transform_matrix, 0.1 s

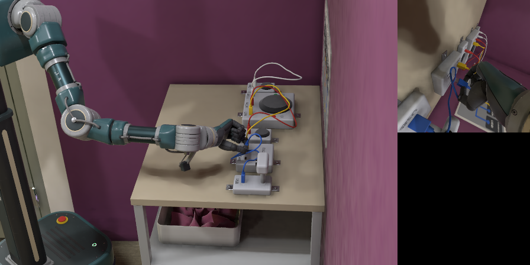R 338 -752 878, 61 -68 -40, 72 69 -7, 3, tips 17 34 105, 18 60 109, 6 45 63, -10 43 56, -22 41 51. Base. Camera -860 -1865 1981, 56 63 -54, 72 -70 -6
matrix: -0.323 0.724 0.610 0.338 0.246 0.686 -0.685 -0.752 -0.914 -0.072 -0.400 0.878; gripper: 0.003; thumb: 0.017 0.034 0.105; index: 0.018 0.060 0.109; middle: 0.006 0.045 0.063; ring: -0.010 0.043 0.056; little: -0.022 0.041 0.051
base: 0.000 0.000 0.000

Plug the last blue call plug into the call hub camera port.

matrix: -0.279 0.720 0.636 0.340 0.276 0.694 -0.665 -0.754 -0.920 -0.010 -0.392 0.869; gripper: 0.000; thumb: 0.020 0.054 0.093; index: 0.023 0.038 0.093; middle: 0.006 0.046 0.063; little: -0.021 0.041 0.051
